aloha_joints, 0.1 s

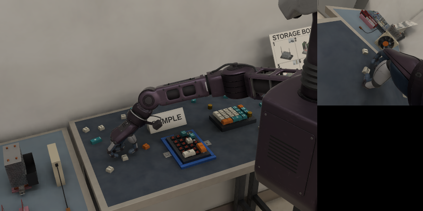R joints 75 3 -94 55 101 -43 -33, 558 137 13, 1 3 -100, 25 97 3, 20, tips 13 17 91, 14 62 91, 6 37 63, -8 34 56, -18 33 50. Torso joints 639. Base. Camera -265 585 758, 69 -50 -52, -60 -80 -4
[1.313, 0.059, -1.647, 0.960, 1.770, -0.742, -0.579, 0.24, 0.013, 0.017, 0.091, 0.014, 0.062, 0.091, 0.006, 0.037, 0.063, -0.008, 0.034, 0.056, -0.018, 0.033, 0.050, 0.639, 0.000, 0.000, 0.000]

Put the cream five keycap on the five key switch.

[1.306, 0.058, -1.646, 0.954, 1.770, -0.740, -0.587, 0.22, 0.014, 0.020, 0.090, 0.014, 0.059, 0.091, 0.005, 0.037, 0.062, -0.009, 0.034, 0.055, -0.018, 0.033, 0.050, 0.639, 0.000, 0.000, 0.000]
